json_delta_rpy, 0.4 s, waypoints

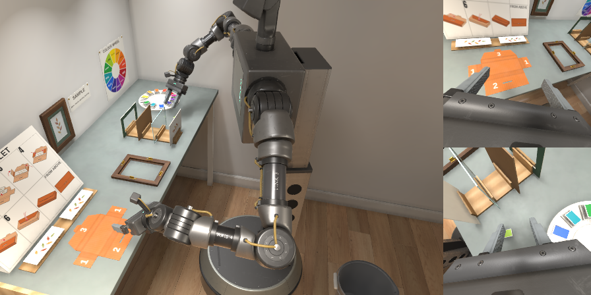R 418 -473 85, 42 43 -80, 72 -70 0, 52. L 497 342 141, 61 -58 -54, -70 -72 -2, 110. Base. Camera 288 1065 961, -8 -79 -61, -100 8 3

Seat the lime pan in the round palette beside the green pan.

{"right": {"position": {"x": -32.2, "y": 27.1, "z": -27.3}, "rotation": {"roll": 0.3, "pitch": -0.2, "yaw": 1.2}}}
